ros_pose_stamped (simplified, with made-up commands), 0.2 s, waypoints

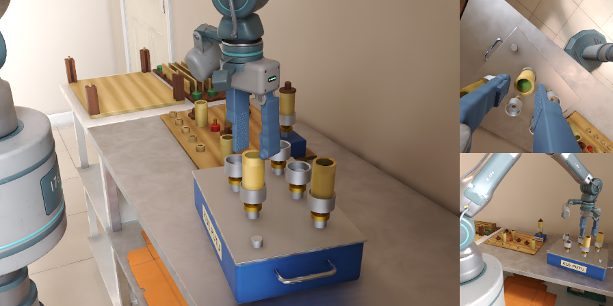R 556 -267 221, 1 1 -100, -64 77 0, 47. Base. Camera 456 -1042 572, 9 90 -43, 99 -10 -1
pose: {position: {x: 0.5558, y: -0.2675, z: 0.2211}, orientation: {x: -0.342, y: 0.940, z: 0.002, w: 0.006}}
gripper: {position: 0.0470}
base: {forward: 0.0000, left: 0.0000, turn_left: 0.000}

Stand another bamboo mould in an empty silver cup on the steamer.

pose: {position: {x: 0.5546, y: -0.2320, z: 0.2354}, orientation: {x: -0.343, y: 0.939, z: 0.003, w: 0.005}}
base: {forward: 0.0001, left: 0.0001, turn_left: 0.000}
